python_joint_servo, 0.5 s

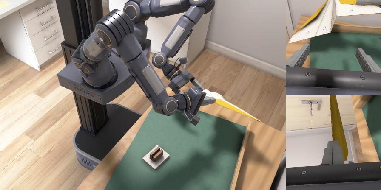R joints -1 37 -16 104 93 53 122, 576 -117 222, 56 76 -33, -13 -31 -94, 0. L joints -6 67 34 120 26 -80 137, 503 -58 146, 91 -21 -36, -18 -98 13, 100. Torso joints 541. Base. Camera 687 -889 1039, -32 60 -74, 87 49 1
right.servo_j([-0.013, 0.646, -0.281, 1.824, 1.621, 0.922, 2.123])
right.gripper.move(0.000)
left.servo_j([-0.098, 1.166, 0.601, 2.097, 0.450, -1.393, 2.387])
left.gripper.move(0.100)
torso.move(0.541)
base.move(0.000, 0.000, 0.000)

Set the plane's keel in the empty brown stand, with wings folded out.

right.servo_j([-0.009, 0.644, -0.277, 1.824, 1.630, 0.925, 2.128])
left.servo_j([-0.109, 1.186, 0.600, 2.078, 0.443, -1.429, 2.407])
